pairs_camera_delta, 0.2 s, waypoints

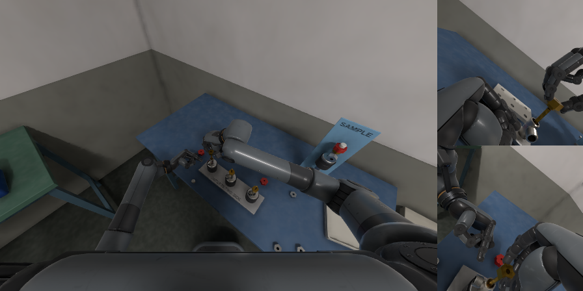R -31 26 654, -5 61 79, -71 -58 40, 15, tips 16 32 123, 25 66 124, 6 61 125, -14 43 56. L -93 75 706, 96 26 12, -13 78 -62, 0, tips 23 -44 81, 24 -48 124, 6 -44 75, -13 -40 67. Base. Head 0 52. Camera 695, 0 -62 -79

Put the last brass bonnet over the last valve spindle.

R: position x=+0 y=+0 z=-1 rotation rx=+0.0 ry=-0.4 rz=+0.3 grip=-14 thumb thumb_x=+3 thumb_y=+14 thumb_z=-4 index index_x=+0 index_y=-7 index_z=-2 middle middle_x=+0 middle_y=-9 middle_z=-3 ring ring_x=+0 ring_y=+0 ring_z=+0 | L: position x=+0 y=+0 z=+0 thumb thumb_x=+0 thumb_y=+0 thumb_z=-1 index index_x=+0 index_y=+0 index_z=+0 middle middle_x=+0 middle_y=+0 middle_z=+0 ring ring_x=+0 ring_y=+0 ring_z=+0 | base forward=+0 left=+0 turn_left=+0.0
